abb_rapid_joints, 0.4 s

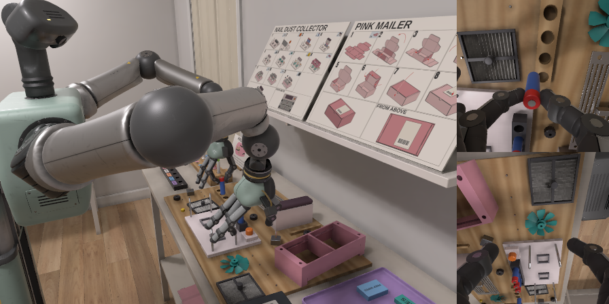R joints 129 60 -125 119 -68 23 -31, 465 -265 174, 1 25 -97, -100 1 -1, 76, tips 0 -48 145, 23 103 129, 0 46 146, -23 100 131. L joints 113 27 -120 97 -68 18 -23, 555 160 114, 0 0 -100, 100 -1 0, 12, tips 0 15 145, 23 -82 143, 0 -15 146, -23 -84 143. Torso joints 663. Base. Camera 145 -936 614, 35 88 -32, 92 -38 -4
T_ROB_R: MoveAbsJ [128.8,60.0,-124.7,118.6,-68.1,23.4,-30.8], vmax, fine, tool0;
T_ROB_R: g_MoveTo 75.7;
T_ROB_R: Set_thumb [0.0,-47.6,144.8];
T_ROB_R: Set_index [23.0,102.9,128.8];
T_ROB_R: Set_middle [0.0,45.7,146.3];
T_ROB_R: Set_ring [-23.0,100.2,131.3];
T_ROB_L: MoveAbsJ [113.4,26.9,-120.5,96.9,-68.4,18.0,-22.7], vmax, fine, tool0;
T_ROB_L: g_MoveTo 12.2;
T_ROB_L: Set_thumb [0.0,15.1,144.5];
T_ROB_L: Set_index [23.0,-82.4,143.0];
T_ROB_L: Set_middle [0.0,-14.8,146.0];
T_ROB_L: Set_ring [-23.0,-84.3,142.7];
Set_torso [663.0];
Set_base [0.0,0.0,0.0];

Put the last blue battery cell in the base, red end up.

T_ROB_R: MoveAbsJ [128.9,60.0,-124.6,118.6,-68.1,23.5,-30.7], vmax, fine, tool0;
T_ROB_R: g_MoveTo 75.8;
T_ROB_R: Set_thumb [0.0,-48.1,144.9];
T_ROB_R: Set_index [23.0,103.1,128.5];
T_ROB_R: Set_middle [0.0,45.8,146.2];
T_ROB_R: Set_ring [-23.0,103.1,128.8];
T_ROB_L: MoveAbsJ [111.8,16.3,-114.6,95.7,-69.5,18.7,-12.3], vmax, fine, tool0;
T_ROB_L: g_MoveTo 0.0;
T_ROB_L: Set_thumb [0.0,3.2,139.6];
T_ROB_L: Set_index [23.0,-77.5,144.8];
T_ROB_L: Set_middle [0.0,3.9,138.0];
T_ROB_L: Set_ring [-23.0,-82.0,143.6];
